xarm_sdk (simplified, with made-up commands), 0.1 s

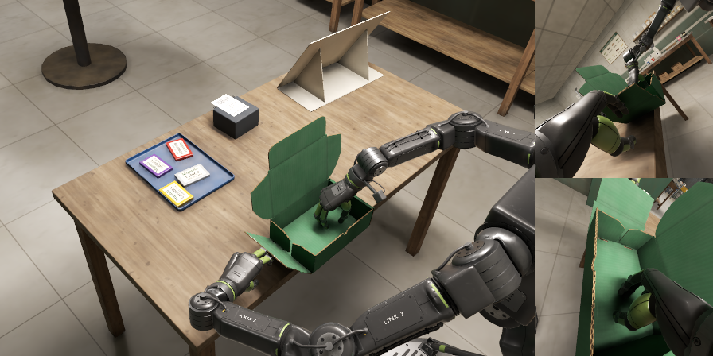R 479 71 820, -4 -7 -100, 51 86 -8, 30, tips 15 25 125, 24 69 126, 6 70 125, -10 40 67, -21 39 60. L 469 375 865, 16 -63 -76, -16 74 -65, 42, tips 15 -18 124, 23 -75 125, 6 -76 125, -10 -40 66, -21 -39 60. Base. Camera -57 936 1921, 50 -53 -69, -70 -71 5
right.set_servo_cartesian([479.0, 70.9, 819.6, -175.1, 0.0, 149.2])
right.set_gripper_position(263)
right.move_thumb(15.2, 24.6, 124.6)
right.move_index(23.6, 69.0, 125.6)
right.move_middle(6.5, 69.7, 125.3)
right.move_ring(-9.9, 40.2, 66.7)
right.move_little(-21.3, 38.7, 59.9)
left.set_servo_cartesian([469.5, 374.7, 864.8, -139.6, 1.0, -167.2])
left.set_gripper_position(375)
left.move_thumb(15.1, -18.3, 124.0)
left.move_index(23.4, -75.4, 125.2)
left.move_middle(6.1, -75.9, 125.3)
left.move_ring(-9.7, -40.0, 66.1)
left.move_little(-21.3, -38.9, 59.6)
base.move(0.0, 0.0, 0.0)

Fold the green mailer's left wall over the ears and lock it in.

right.set_servo_cartesian([478.1, 68.2, 814.0, -174.3, 0.2, 149.2])
right.set_gripper_position(264)
right.move_thumb(15.4, 24.5, 124.7)
right.move_index(23.9, 69.6, 125.4)
right.move_ring(-10.0, 40.0, 66.9)
right.move_little(-20.6, 38.7, 59.5)
left.set_servo_cartesian([470.3, 348.8, 884.6, -133.1, 1.1, -169.6])
left.set_gripper_position(378)
left.move_thumb(15.3, -18.0, 124.0)
left.move_index(23.3, -75.6, 125.2)
left.move_middle(6.1, -76.0, 125.3)
left.move_ring(-9.8, -40.1, 66.6)
left.move_little(-21.1, -38.9, 59.6)
